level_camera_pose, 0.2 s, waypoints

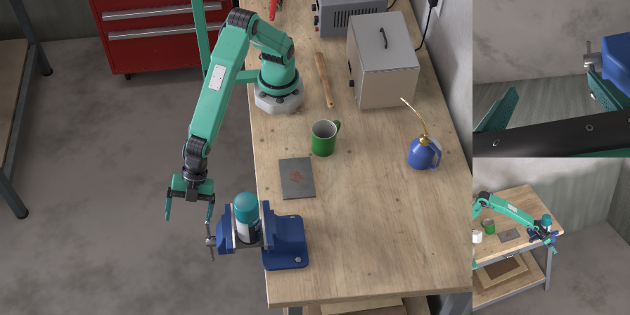R -242 1443 892, -23 86 -46, 97 23 -6, 100. Camera 1564, -6 80 60, 100 7 0
R440861473477586454597523494100

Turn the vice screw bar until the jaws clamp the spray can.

R441872451483590461598518498100
